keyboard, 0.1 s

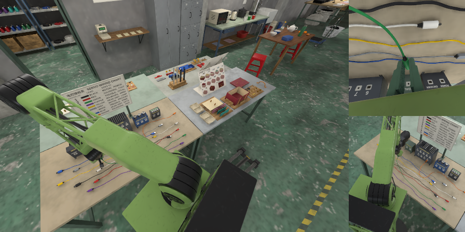R -590 1015 437, -28 93 24, -65 0 -76, 12. Base. Camera 1062, 0 75 66, 100 0 0

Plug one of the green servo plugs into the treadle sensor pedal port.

> a16 r1 w19 e4 x12
